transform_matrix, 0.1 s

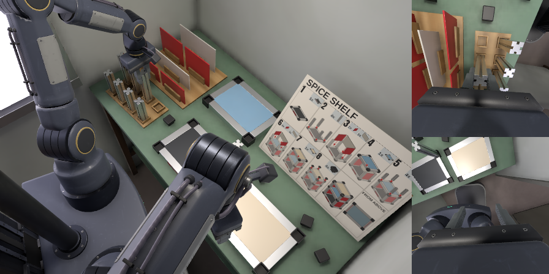R 302 -171 1146, 0 0 -100, 0 -100 0, 70. L 324 455 909, 0 0 -100, -94 -34 0, 25. Base. Camera 211 -342 1746, 22 49 -85, 92 -40 0
right matrix: 1.000 -0.001 -0.004 0.302 -0.001 -1.000 -0.002 -0.171 -0.004 0.002 -1.000 1.146; gripper: 0.070
left matrix: 0.344 -0.939 -0.001 0.324 -0.939 -0.344 0.005 0.455 -0.005 -0.001 -1.000 0.909; gripper: 0.025
base: 0.000 0.000 0.000

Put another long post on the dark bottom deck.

right matrix: 1.000 -0.001 -0.003 0.302 -0.001 -1.000 -0.001 -0.171 -0.003 0.001 -1.000 1.146
left matrix: 0.344 -0.939 0.000 0.325 -0.939 -0.344 0.006 0.454 -0.006 -0.002 -1.000 0.920; gripper: 0.000
